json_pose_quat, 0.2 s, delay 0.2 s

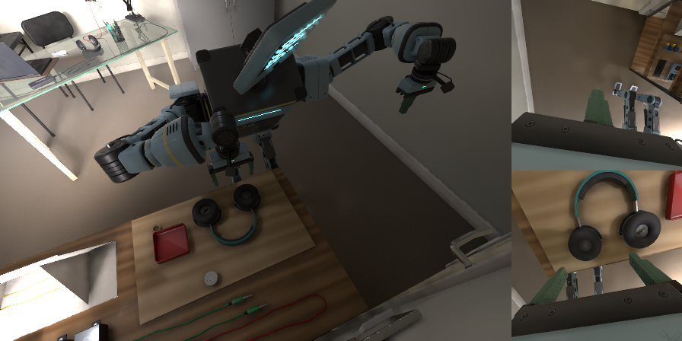R 398 -169 164, 0 0 -100, 4 -100 0, 110. L 372 493 222, 0 0 -100, 0 -100 0, 0. Base. Camera 865 -224 776, -60 17 -78, 33 94 -5
{"right": {"position": [0.398, -0.169, 0.164], "rotation": [0.001, 1.000, 0.018, -0.002], "gripper": 0.110}, "left": {"position": [0.372, 0.493, 0.222], "rotation": [0.002, 1.000, 0.001, 0.002], "gripper": 0.000}, "base": [0.000, 0.000, 0.000]}

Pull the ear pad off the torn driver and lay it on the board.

{"right": {"position": [0.412, -0.259, 0.130], "rotation": [0.006, 1.000, 0.026, -0.003]}, "left": {"rotation": [0.001, 1.000, 0.001, 0.001]}}
